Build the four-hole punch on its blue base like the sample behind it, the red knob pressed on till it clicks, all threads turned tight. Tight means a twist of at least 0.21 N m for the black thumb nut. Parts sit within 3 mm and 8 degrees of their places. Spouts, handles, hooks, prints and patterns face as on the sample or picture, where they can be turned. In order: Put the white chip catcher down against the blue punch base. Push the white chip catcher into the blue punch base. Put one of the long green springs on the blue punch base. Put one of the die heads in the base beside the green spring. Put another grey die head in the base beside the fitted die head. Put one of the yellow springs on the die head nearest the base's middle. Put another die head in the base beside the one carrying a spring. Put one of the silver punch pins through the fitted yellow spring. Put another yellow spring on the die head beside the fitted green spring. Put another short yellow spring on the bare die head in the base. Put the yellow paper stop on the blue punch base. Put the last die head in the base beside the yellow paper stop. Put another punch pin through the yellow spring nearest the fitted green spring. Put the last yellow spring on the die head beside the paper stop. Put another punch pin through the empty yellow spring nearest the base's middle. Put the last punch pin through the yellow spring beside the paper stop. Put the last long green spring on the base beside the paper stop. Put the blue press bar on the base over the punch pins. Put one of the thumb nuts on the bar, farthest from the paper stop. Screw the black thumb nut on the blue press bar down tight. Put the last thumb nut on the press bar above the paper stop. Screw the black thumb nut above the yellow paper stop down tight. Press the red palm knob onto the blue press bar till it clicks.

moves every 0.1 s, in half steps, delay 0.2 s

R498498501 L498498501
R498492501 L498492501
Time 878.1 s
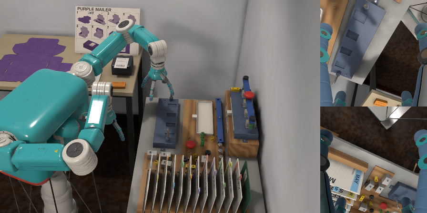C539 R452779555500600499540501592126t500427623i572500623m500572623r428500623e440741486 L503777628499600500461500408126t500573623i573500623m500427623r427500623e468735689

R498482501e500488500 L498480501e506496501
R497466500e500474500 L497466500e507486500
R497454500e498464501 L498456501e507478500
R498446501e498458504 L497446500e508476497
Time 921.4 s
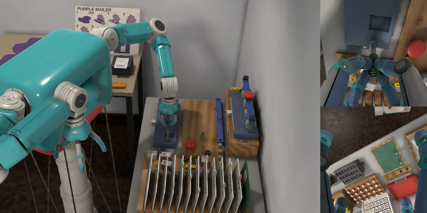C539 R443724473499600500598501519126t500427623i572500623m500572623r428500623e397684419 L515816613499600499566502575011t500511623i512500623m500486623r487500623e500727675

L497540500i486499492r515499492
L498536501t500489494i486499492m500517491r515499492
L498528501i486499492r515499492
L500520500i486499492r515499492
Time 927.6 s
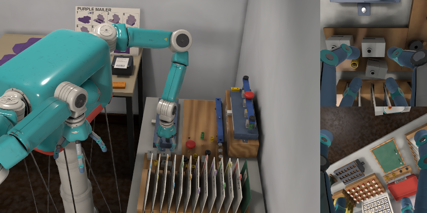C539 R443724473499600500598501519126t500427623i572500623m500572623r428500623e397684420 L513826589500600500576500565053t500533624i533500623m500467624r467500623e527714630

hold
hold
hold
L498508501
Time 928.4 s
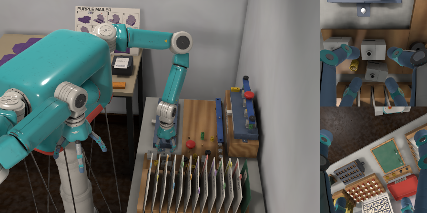C539 R443724473499600500598501519126t500427623i572500623m500572623r428500623e397684420 L513831589500600500576500565053t500533624i533500623m500467624r467500623e527718628

L500542500t500494500i495500500m500505500r504500500
L498530501m500506500r505500500e495524486
L498518501t500494500i495500500m500506500r505500500
L497508500t500498500i494500500m500501500r505500500
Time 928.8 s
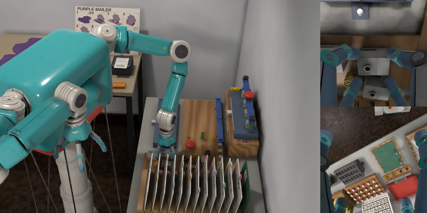C539 R443724473499600500598501519126t500427623i572500623m500572623r428500623e397684420 L513841589500600500576500565046t500529624i530500623m500470624r469500623e525726626

Lt500495498i495500498m500506498r505500498
Lt500489496i486500495m500515495r514500495
Lt500484493i478500490m500523490r522500491
Lt500483493i477500490m500524489r523500490
hold
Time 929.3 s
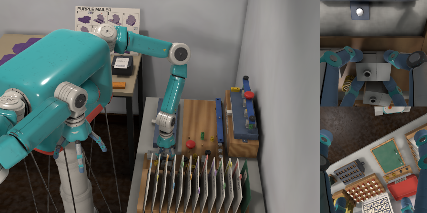C539 R443724473499600500598501519126t500427623i572500623m500572623r428500623e397684419 L513842589500600500576500565039t500526623i526500623m500473623r473500623e525727625

hold
L500484500
L500468500
L500442500
L498418501
L500400503
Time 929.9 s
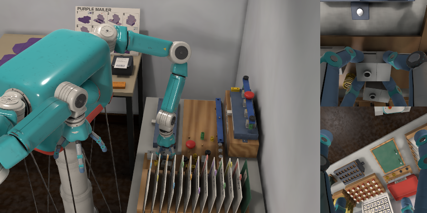C539 R443724473499600500598501519126t500427623i572500623m500572623r428500623e397684419 L513838589500600500576500565039t500526623i526500623m500473623r473500623e526721627

L498398511
L503414538
L508436567e479446586
Re500500500 L513462588e465470604
